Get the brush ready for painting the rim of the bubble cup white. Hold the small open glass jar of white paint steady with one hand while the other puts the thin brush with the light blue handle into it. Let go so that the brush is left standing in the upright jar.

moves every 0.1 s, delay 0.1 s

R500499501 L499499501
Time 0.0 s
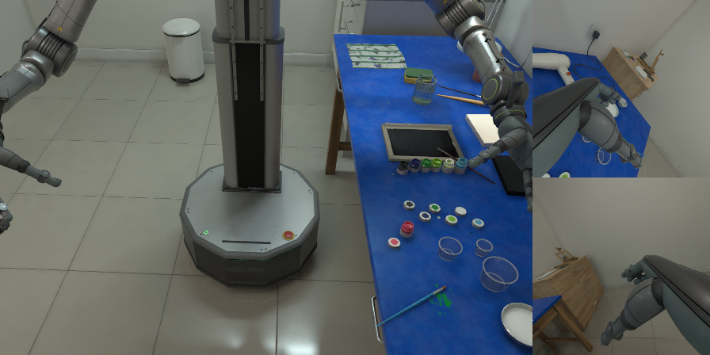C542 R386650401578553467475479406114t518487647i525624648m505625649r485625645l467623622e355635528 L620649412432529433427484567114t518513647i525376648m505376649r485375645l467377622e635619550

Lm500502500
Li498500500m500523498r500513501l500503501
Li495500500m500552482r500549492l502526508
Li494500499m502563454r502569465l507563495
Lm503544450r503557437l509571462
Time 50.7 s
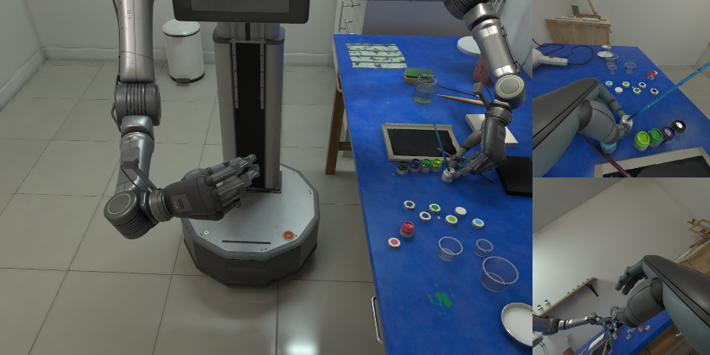C542 R488640414578497562554452430034t517530648i528581649m507582649r488548578l475546571e422647480 L626692469439579496493500600004t518459648i519428649m508446575r488449567l474451561e646613572

Lt499507500i499495500m500501510r500504507l501502508
Lt499508500i499493500m500501506r500502506l501502505
Lt499508500i499493500m499501504
Lt500504500i500496500m499500503r500500502l500500502
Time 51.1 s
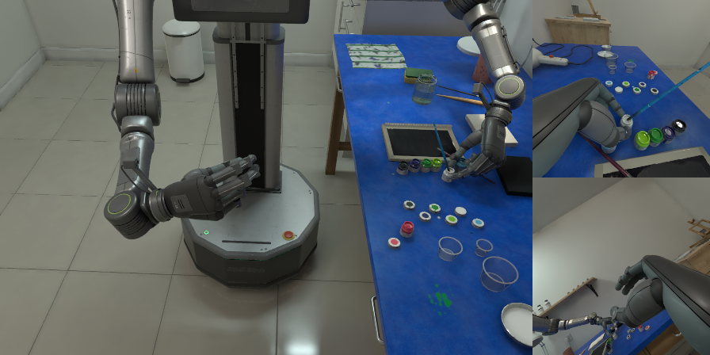C542 R488640414578497562554453430034t517530648i528581649m507582649r488548578l475546571e422647480 L627692469439579496493500600013t517466648i518422649m508448583r488452574l474453568e646613572

Li500499500r500500502
Lt501500500i500501500m500500503r500500502
L501495501m500500502r500500503l501500501
L504489502m500500502
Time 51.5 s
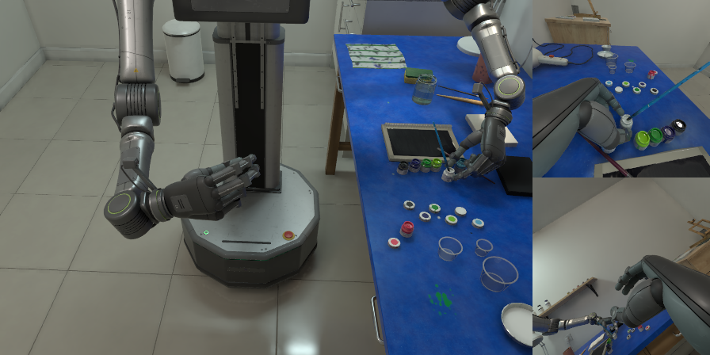C542 R488640414578497562554452430034t517530648i528581649m507582649r488548578l475546571e422647480 L626692469439579496493500600016t518468648i518420649m507448586r488452576l474453569e646613572

L508480502m500500502l501501501
L511473502
L514466502
L516461502
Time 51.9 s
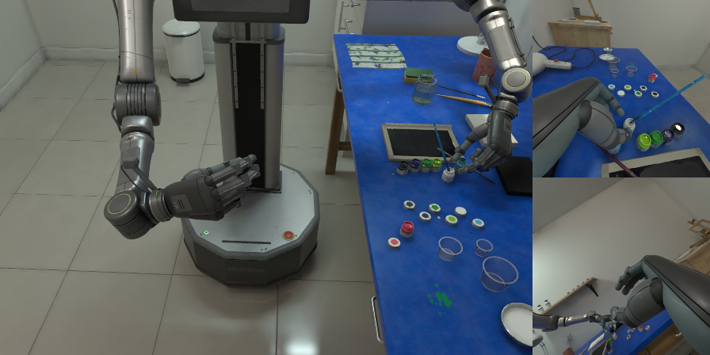C542 R488640414578497562554452430034t517530648i528581649m507582649r488548578l475546571e422647480 L630686470439579496493500600016t518468648i518421649m507448588r488452578l475454571e649607572

L517460502
L517460502
L516464502
L514467502
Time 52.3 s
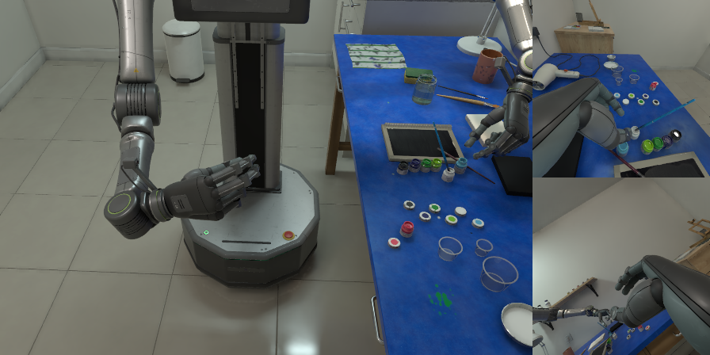C542 R488640414578497562554452430034t517530648i528581649m507582649r488548578l475546571e422647480 L636673470439579496493500600016t518468648i518421649m507448588r488452578l475454571e654590570

L512472502
L510476502
L506483502
hold
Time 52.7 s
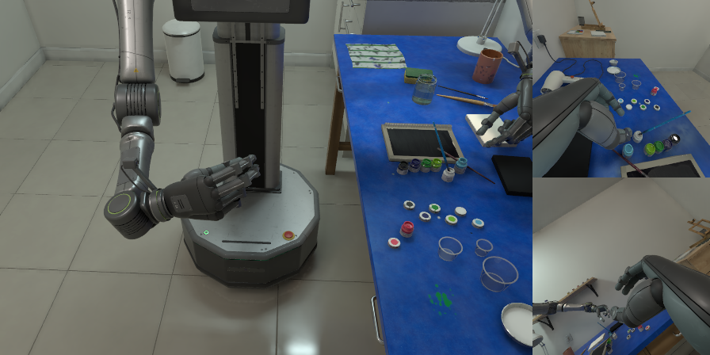C542 R488640414578497562554452430034t517530648i528581649m507582649r488548578l475546571e422647480 L640664470439579496493500600016t518468648i518421649m507448588r488452578l475454571e657576566

L500495502
hold
hold
hold
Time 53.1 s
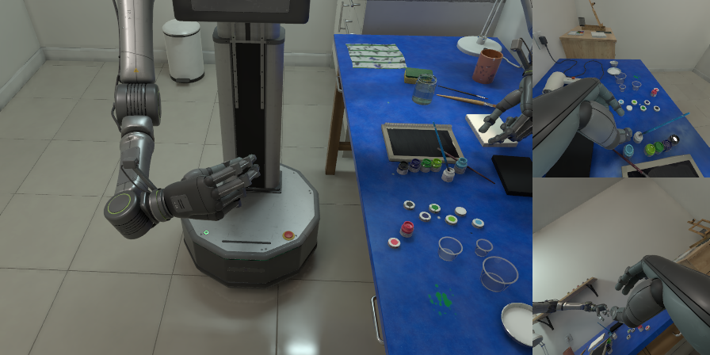C542 R488640414578497562554452430034t517530648i528581649m507582649r488548578l475546571e422647480 L640663470439579496493500600016t518468648i518421649m507448588r488452578l475454571e657573565

hold
hold
L499497503
hold
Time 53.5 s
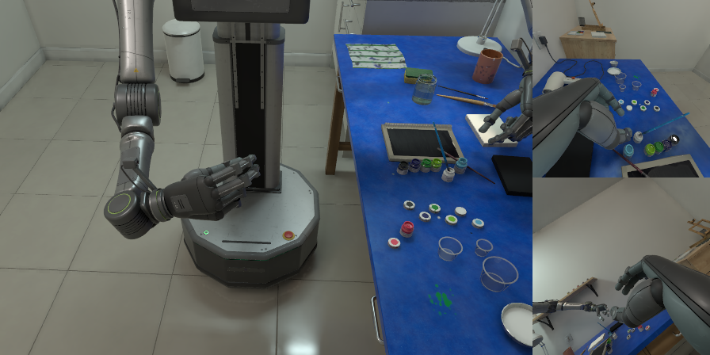C542 R488640414578497562554452430034t517530648i528581649m507582649r488548578l475546571e422647480 L640663470439579496493500600016t518468648i518421649m507448588r488452578l475454571e657573565

hold
hold
hold
hold
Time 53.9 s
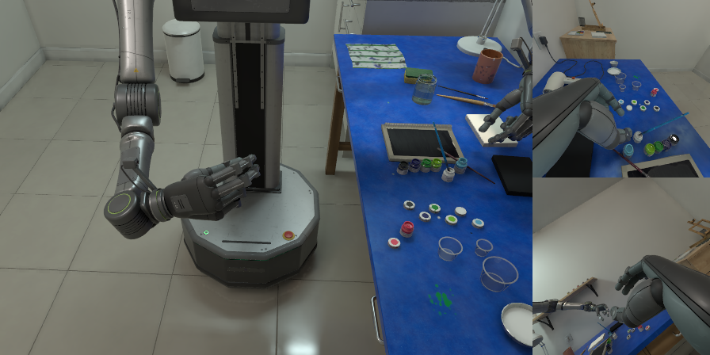C542 R488640414578497562554452430034t517530648i528581649m507582649r488548578l475546571e422647480 L640662471439579496493500600016t518468648i518421649m507448588r488452578l475454571e657572565

hold
hold
hold
hold
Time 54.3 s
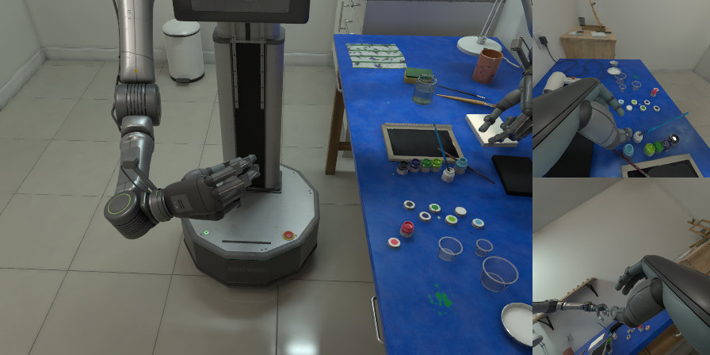C542 R488640414578497562554452430034t517530648i528581649m507582649r488548578l475546571e422647480 L640662471439579496493500600016t518468648i518421649m507448588r488452578l475454571e657572565

hold
hold
hold
hold
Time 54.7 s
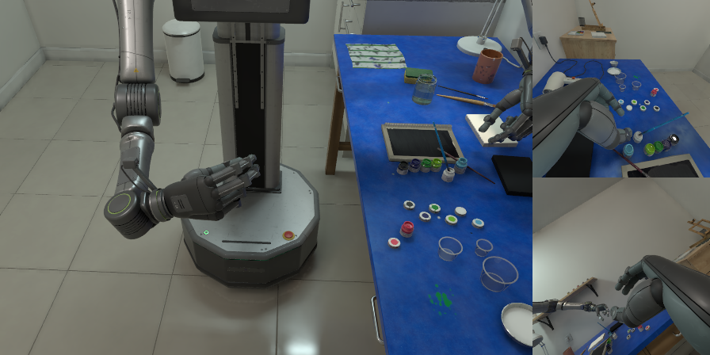C542 R488640414578497562554452430034t517530648i528581649m507582649r488548578l475546571e422647480 L640662471439579496493500600016t518468648i518421649m507448588r488452578l475454571e657572565

hold
hold
hold
hold
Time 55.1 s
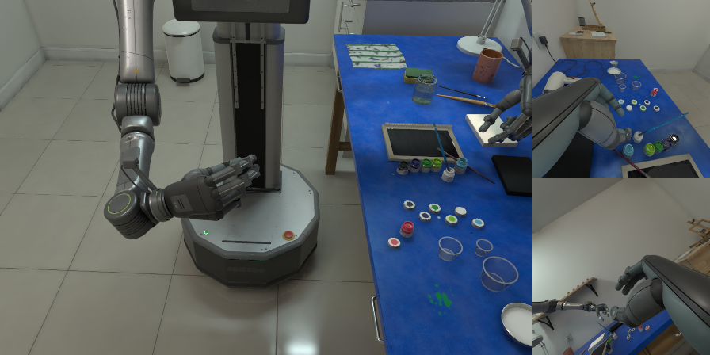C542 R488640414578497562554452430034t517530648i528581649m507582649r488548578l475546571e422647480 L640662471439579496493500600016t518468648i518421649m507448588r488452578l475454571e657572565

done
